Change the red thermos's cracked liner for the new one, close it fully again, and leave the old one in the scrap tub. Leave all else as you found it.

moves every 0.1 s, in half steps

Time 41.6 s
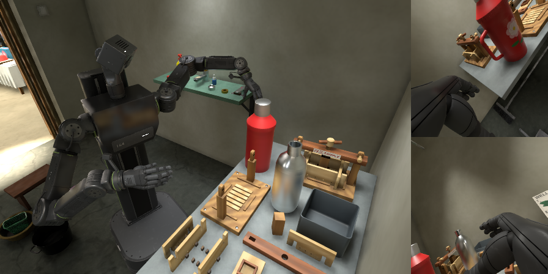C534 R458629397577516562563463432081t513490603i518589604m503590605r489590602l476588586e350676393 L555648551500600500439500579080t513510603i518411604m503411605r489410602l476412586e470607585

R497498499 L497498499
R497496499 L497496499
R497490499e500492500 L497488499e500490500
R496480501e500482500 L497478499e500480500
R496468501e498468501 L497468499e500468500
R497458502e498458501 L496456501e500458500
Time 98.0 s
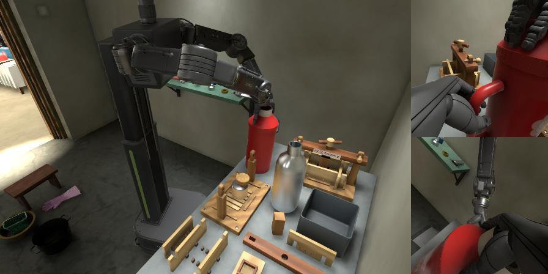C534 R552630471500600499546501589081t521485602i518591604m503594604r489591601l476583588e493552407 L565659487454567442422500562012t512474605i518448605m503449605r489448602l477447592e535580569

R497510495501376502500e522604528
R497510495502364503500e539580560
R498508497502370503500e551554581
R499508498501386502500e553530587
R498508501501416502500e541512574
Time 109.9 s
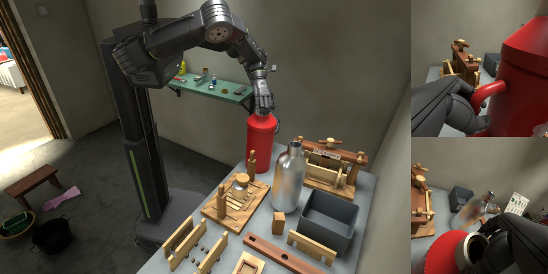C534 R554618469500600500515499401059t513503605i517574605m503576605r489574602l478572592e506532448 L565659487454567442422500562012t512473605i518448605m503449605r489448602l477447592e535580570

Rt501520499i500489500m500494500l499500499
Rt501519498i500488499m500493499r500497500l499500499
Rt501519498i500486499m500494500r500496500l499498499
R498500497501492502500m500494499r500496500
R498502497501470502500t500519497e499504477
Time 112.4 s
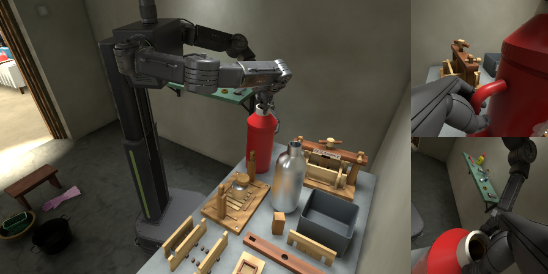C534 R553617468500600499484501599051t513508605i517572605m504572605r489566602l476568592e494558409 L565659487454567442422500562011t513473604i518448605m503449605r489448602l477447592e535580570

R496502498503402501500e552498578
R496498498501438502500 Lt499500500
R496492498e522480538 Le499500496
R496488498498488501500
R496486498
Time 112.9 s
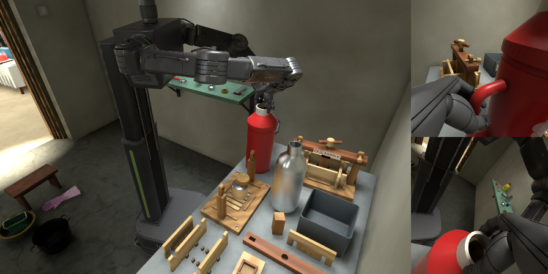C534 R553617468500600500451500587051t511508605i518571605m504572605r489566602l476568592e501557419 L565659487454567442422500562011t512473605i518448605m503449605r489448602l477447592e535580570

Rt501520497i500487499m500495499
hold
hold
Rt502520498 Lt501500500
hold
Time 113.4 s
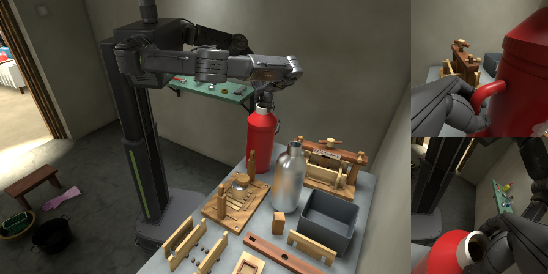C534 R552616468500600500450500587051t511508605i518571606m504572605r489566602l476568592e501556419 L565659487454567442422500562011t512473605i518448605m503449605r489448602l477447592e535580570

hold
hold
Rt503520497
R497498502
hold
hold
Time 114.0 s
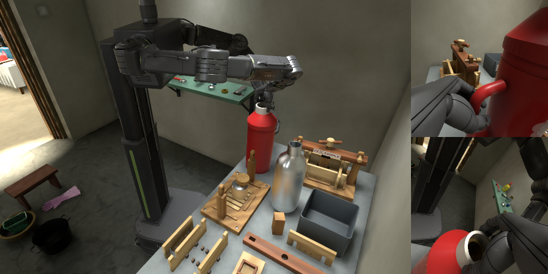C534 R552616468500600500450500587051t513508605i518571606m504572605r489566602l476568592e501556419 L565659487454567442422500562011t513473605i518448605m503449605r489448602l477447592e535580570

hold
R496496501 Lt500501500m500499500l500499500
R496488501 Lt500506500i500494500m500494500r500494500l500494500
R497476499 Lt500512500i500488500m500488500r500489500l500489500
R497460499e501474504 Lt500516500i500484500m500484500r500486500l500486500
R497444499e499458506 Lt500518500i500482500m500482500r500484500l500484500
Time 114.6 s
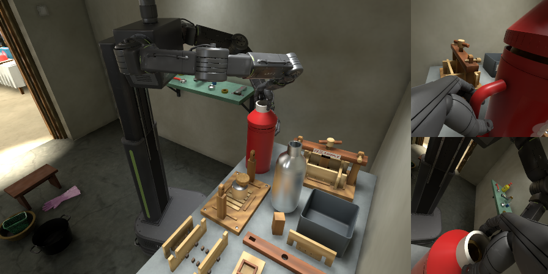C534 R553613468500600500450500587051t513508605i518571606m504572605r489566602l476568592e501554419 L565659487454567442422500562032t513483605i518438605m503438605r489438602l477437592e535580570

R496430501e497438509 Lt500514500i500486500m500486500r500486500l500488499
R496420501e496428515 L498496501
R493420497e491424516 L501492504l500496499
R492424491500504500500e488428511 L505486511
R481442476500512500500e477448484 L518468526
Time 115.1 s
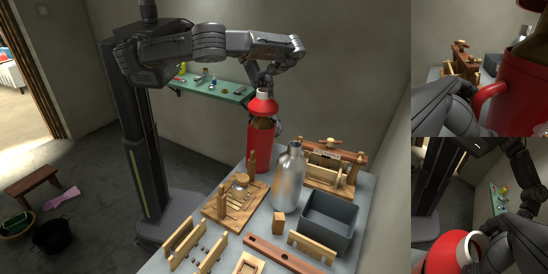C534 R552598468500600500451500587051t513508605i518571606m504572605r489566602l476568592e499540420 L566658487454567442422500562059t513497605i518424605m503424605r489424602l477425592e535579570

R472462459500520500500e464472455 L528450541
R461480444500528500500 L533434548500498500500
R456488436500532500500 L528424544500494500500
R452492434500532500500 L510410525502486499500e498438550
R452494434500534500500e433504425 L492396506502480499500e493434561
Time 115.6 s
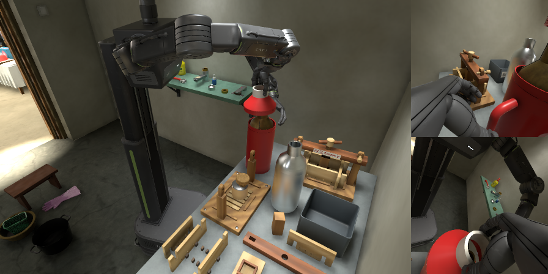C534 R547593459500600499465501594051t513508605i518571606m504572605r489566602l476568592e489535408 L571648495455567441421500561060t513497605i518424605m503424605r489424602l477423591e536568577

R452496434500534500500 L475386488502474499500
R452494434500534500500 L465384478502470499500
R452494431500534500500 L454386469502468499500
R453496433501534502500 L448390463502468499500
R453496433501534502500t501520498i498487499m499495499r501499500e423516449 L443394459502470499500
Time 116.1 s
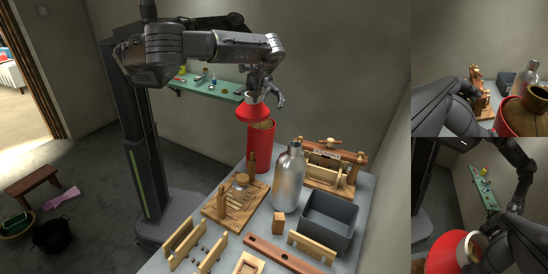C534 R536592444500600500491500600051t513508605i518571606m504572605r489566602l476568592e473536394 L566623491470569434409500541060t513497605i518424605m503424605r489424602l477423591e532558590

R453496433500534500500e420522451 L443402459502470499500
R455496434500532500500e423518459 L449424458502474499500
R455494434500532500500 L458452456502480499500
R456496440500530500500 L470482460500488500500
R461496444500528500500 L480500468
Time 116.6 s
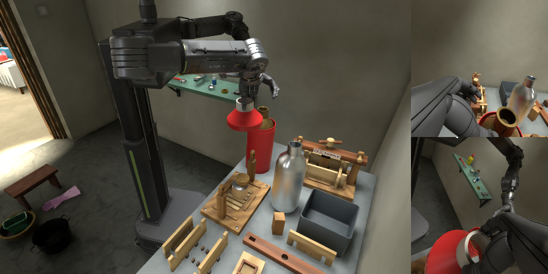C534 R527592430500600500514500599051t513508605i517571605m503572605r490566602l476568592e456539385 L557609482482570431403500525060t513497605i518424605m503424605r489424602l477423591e532557589

R468496457500522500500 L489508481
R476496468498518501500
L497502499
hold
R496498501
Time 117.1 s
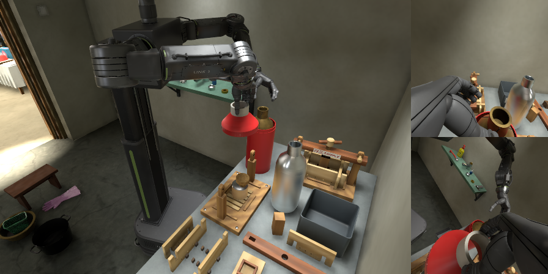C534 R523591423500600500526500597051t513508605i517571605m503572605r490566602l476568592e448541382 L556610479482569430403500524060t513497605i518424605m503424605r489424602l477423591e533559587

R498498501500500500500
hold
hold
R497498502 L495504496
L495512489
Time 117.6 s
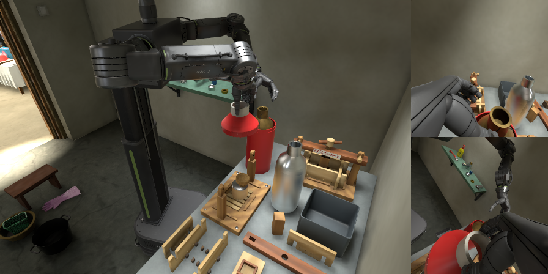C534 R523591423500600500526500597051t513508605i517571605m503572605r490566602l476568592e448542382 L556611479482569430403500525060t513497605i518424605m503424605r489424602l477423591e533559587

L491524477
Rt500520497m501495499 L490534468
L487542460
L486542459t500498500i500502500m500503500r500503500l500503501
L488534465t500496500i500505500m500505500r500505500l500505501
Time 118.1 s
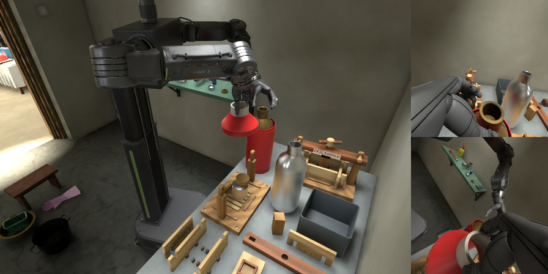C534 R523592423500600500526500597051t513508605i517571605m503572605r490566602l476568592e448542382 L554617472482569430403500525059t513497605i518424605m503425605r489425602l477424591e535565581

L490526475m500505500r500505500l500505500
L494514487t500496500i500505500m500505500r500505500l500503500
Lt500496500i500505500m500505500r500505500l499500499
Lt500496500i500505500m500505500r500505500l499498498
Lt500496500i500505500m500505500r500505500l499497498
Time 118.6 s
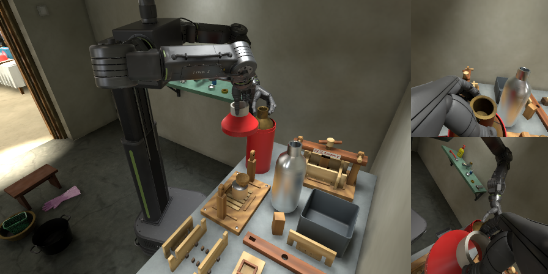C534 R523591423500600500526500597051t513508605i517571605m503572605r490566602l476568592e448542382 L553621469482569430403500525046t513491605i518432605m503432605r489433602l477431593e536569577

Lt500496500i500505500m500500501r500505500
Lt500496500i500505500m500499500r500505500l500502499
Lt500496500i500502500r500505500l500505500
Lt500495499i500503499m500503499l500508500
Lt501485498i500508499m500506499l500507500
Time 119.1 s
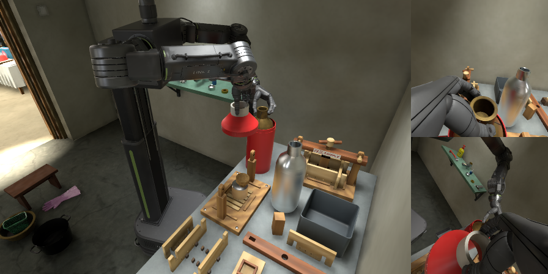C534 R523592423500600500526500597051t513508605i517571605m503572605r490566602l476568592e448542382 L553621469482569430403500525040t513487605i518435605m503433605r489439602l477435592e536569577

Lt502476494i499514497m500508498r500503499
Lt502477495
Lt501482496i499512498m500507499l500501500
Lt501481496i500513498l500502500
Lt501478494i500514497m500508498
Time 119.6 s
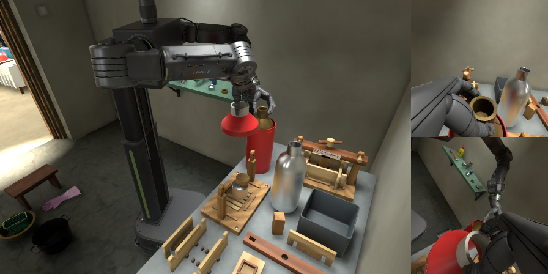C534 R523592423500600500526500597051t513508605i517571605m503572605r490566602l476568592e448542382 L553621469482569430403500525037t513485604i517437605m503435605r489440602l477440592e536569577

Lm501508498
L498498504
hold
hold
L498484504
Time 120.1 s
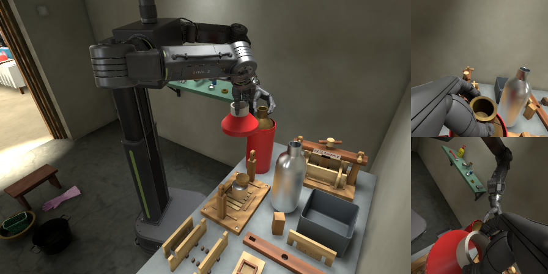C534 R523592423500600500526500597051t513508605i517571605m503572605r490566602l476568592e448542382 L553621469482569430403500524036t513485604i518437605m504435605r489440602l477441592e536569577

L497466502
L497436502t502476494i499514497e504450499
L497410502t503473493i499515496m500508498r501503500e505426504
L498386504
Rt500520498i501487499r500498499 L497374502
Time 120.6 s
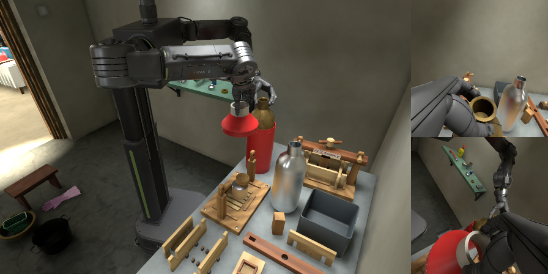C534 R523592423500600500526500597051t513508605i517571605m503572605r490566602l476568592e448542382 L553609469482569430403500524036t512485604i518437605m503436605r489440602l477441592e536559578

L497368502r500504499e492402506
L498366504e486400505
L498366504e482402505
L498366504e477408506
L497366502e475416503
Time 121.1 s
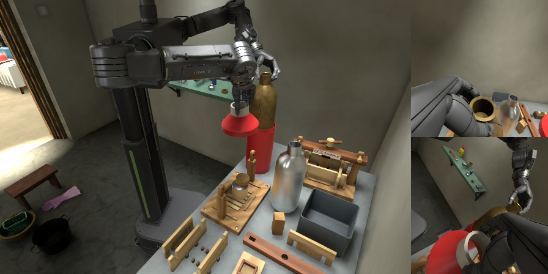C534 R523592423500600500526500597051t512508605i518571606m503572605r490566602l476568592e448541382 L553582469482570430403500524036t513485604i517437605m503436605r489440602l477441592e533540580

L497366502e472420502
L498370501500498500500e471426500
L501376502500494500500e472432495
L509394499502484499500e477442484
L518412495502472499500e482448471
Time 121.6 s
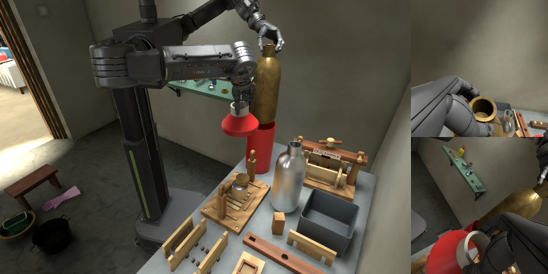C534 R523591423500600500526500597051t512508605i518571606m503572605r490566602l476568592e448542382 L554557469485570430402500521036t513485604i517437605m503436605r489440602l477441592e528525580

L525430490502464499500e486452459
Rt502520498i499487499 L529442490503460501500
L526450489503462501500
L522458492503466498500
L517468496502474499500
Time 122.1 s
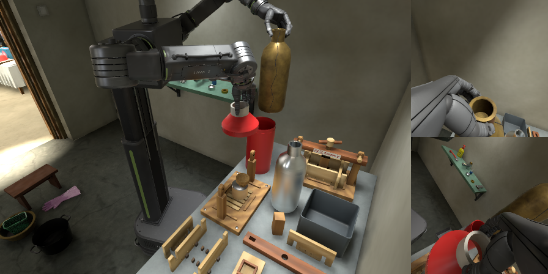C534 R523592423500600500526500597051t513508605i518571606m503572605r490566602l476568592e448541382 L560546466502572430400499496036t513485604i517437605m503436605r489440602l477441592e525516571

L511476498502482499500
hold
hold
L499494506499498498500
hold
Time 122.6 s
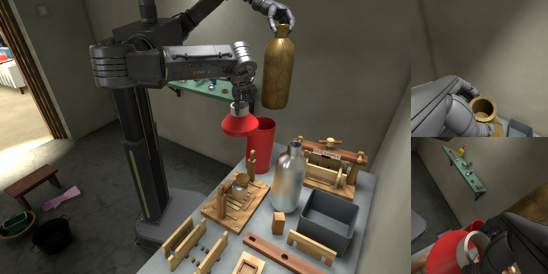C534 R523592423500600500526500597051t513508605i518571606m503572605r490566602l476568592e448541382 L562543465508572431401500488036t513485604i517437605m503436605r489440602l477441592e524514568

hold
hold
B502497500
B507490500
B515478500
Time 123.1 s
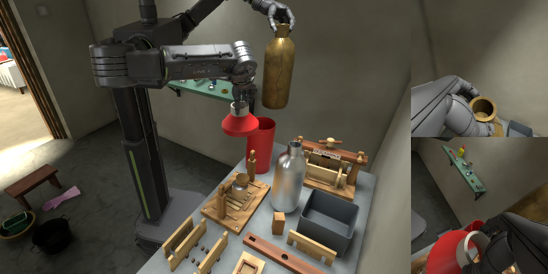C534 R523591422500600499526501597051t513508605i518571606m503572605r490566602l476568592e449541380 L562542465509572431401500488036t513485604i517437605m503436605r489440602l477441592e525514566

L500500493 B522467500
B528458500
B533452500
B535448500
B535448500
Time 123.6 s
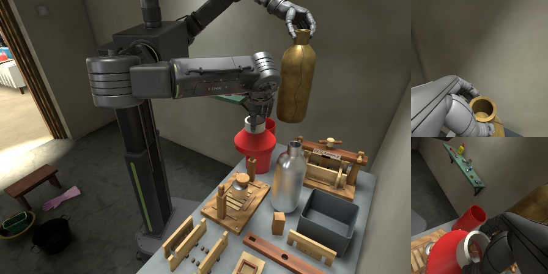C534 R532592395500600500526500597051t513508605i518571606m503572605r490566602l476568592e457541355 L572543438509572431401500488036t513485604i517437605m503436605r489440602l477441592e533514541

B533450500
B530456500
B525463500
B519473500
B511484500
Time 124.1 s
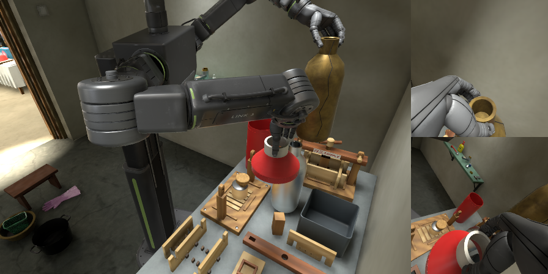C534 R540592370500600500526500597051t513508605i518571606m503572605r490566602l476568592e465541330 L580543412509572431401500488036t513485604i517437605m503436605r489441602l477441592e541514517

hold
hold
hold
hold
hold
